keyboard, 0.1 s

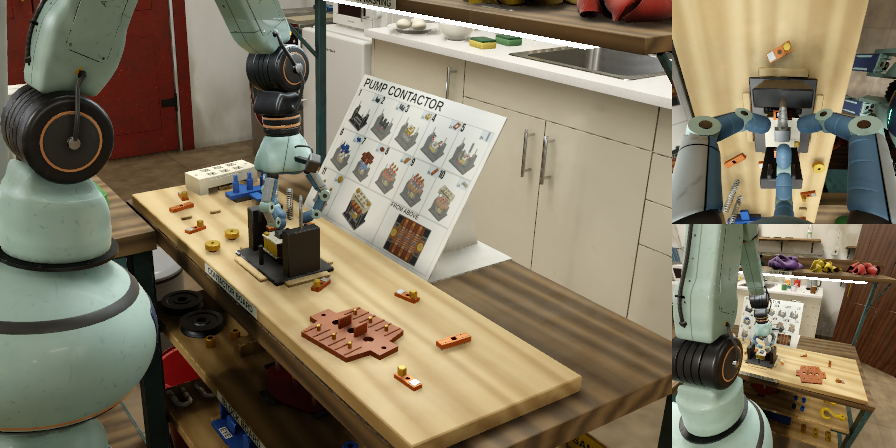R -77 484 1204, 5 99 -9, -100 5 -6, 33, tips 0 -25 133, 21 12 133, -22 12 133. Base. Camera 589, 0 37 93, 100 0 0

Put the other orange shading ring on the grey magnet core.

> s1 k1
